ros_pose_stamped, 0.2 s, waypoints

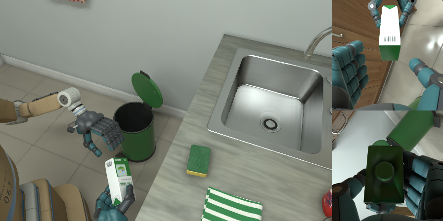R 462 -54 491, 51 82 -24, -72 26 -64, 55, tips 0 -47 180, 43 34 183, 14 34 183, -14 34 183, -43 34 183. L 460 134 588, 32 -72 -62, -72 25 -65, 95, tips 0 62 181, 43 -59 183, 14 -59 183, -14 -59 183, -43 -59 183. Camera 477 -531 1550, 24 60 -76, 93 -38 0
right_pose: {position: {x: 0.4618, y: -0.0545, z: 0.4910}, orientation: {x: -0.600, y: 0.511, z: 0.092, w: 0.609}}
right_gripper: {position: 0.0547}
right_thumb: {thumb_x: 0.0000, thumb_y: -0.0468, thumb_z: 0.1800}
right_index: {index_x: 0.0427, index_y: 0.0337, index_z: 0.1834}
right_middle: {middle_x: 0.0142, middle_y: 0.0337, middle_z: 0.1834}
right_ring: {ring_x: -0.0142, ring_y: 0.0337, ring_z: 0.1834}
right_little: {little_x: -0.0427, little_y: 0.0337, little_z: 0.1834}
left_pose: {position: {x: 0.4600, y: 0.1344, z: 0.5883}, orientation: {x: 0.435, y: -0.788, z: 0.433, w: 0.038}}
left_gripper: {position: 0.0953}
left_thumb: {thumb_x: 0.0000, thumb_y: 0.0618, thumb_z: 0.1807}
left_index: {index_x: 0.0427, index_y: -0.0593, index_z: 0.1835}
left_middle: {middle_x: 0.0142, middle_y: -0.0593, middle_z: 0.1835}
left_ring: {ring_x: -0.0142, ring_y: -0.0593, ring_z: 0.1835}
left_little: {little_x: -0.0427, little_y: -0.0593, little_z: 0.1835}

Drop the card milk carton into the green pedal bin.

right_pose: {position: {x: 0.4620, y: -0.0546, z: 0.4908}, orientation: {x: -0.600, y: 0.511, z: 0.092, w: 0.609}}
right_gripper: {position: 0.0397}
right_thumb: {thumb_x: 0.0000, thumb_y: -0.0367, thumb_z: 0.1789}
right_index: {index_x: 0.0427, index_y: 0.0284, index_z: 0.1825}
right_middle: {middle_x: 0.0142, middle_y: 0.0284, middle_z: 0.1825}
right_ring: {ring_x: -0.0142, ring_y: 0.0284, ring_z: 0.1825}
right_little: {little_x: -0.0427, little_y: 0.0277, little_z: 0.1814}
left_pose: {position: {x: 0.4536, y: 0.1298, z: 0.5878}, orientation: {x: 0.429, y: -0.790, z: 0.434, w: 0.049}}
left_gripper: {position: 0.0964}
left_thumb: {thumb_x: 0.0000, thumb_y: 0.0619, thumb_z: 0.1805}
left_index: {index_x: 0.0427, index_y: -0.0599, index_z: 0.1834}
left_middle: {middle_x: 0.0142, middle_y: -0.0599, middle_z: 0.1834}
left_ring: {ring_x: -0.0142, ring_y: -0.0599, ring_z: 0.1834}
left_little: {little_x: -0.0427, little_y: -0.0599, little_z: 0.1834}
